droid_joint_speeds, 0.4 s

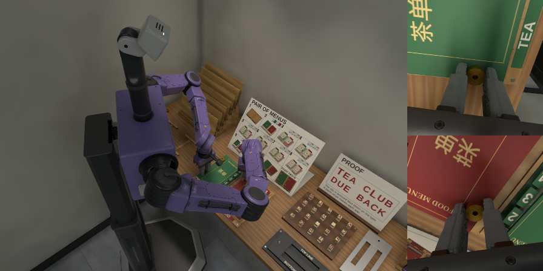R joints 72 19 81 87 47 89 157, 463 -14 54, 0 1 -100, -93 36 0, 24. L joints 65 38 75 128 -96 -96 -122, 281 76 53, 0 0 -100, -91 -41 0, 24. Torso joints 833. Base. Camera 67 -757 1177, 17 68 -72, 97 -24 0

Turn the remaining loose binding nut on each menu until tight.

[0.11, -0.02, -0.14, 0.01, 0.14, -0.11, -0.88, 0.59, -0.01, 0.01, 0.01, 0.01, 0.00, -0.01, 0.98, 0.59, -0.001, 0.000, 0.000, 0.000]
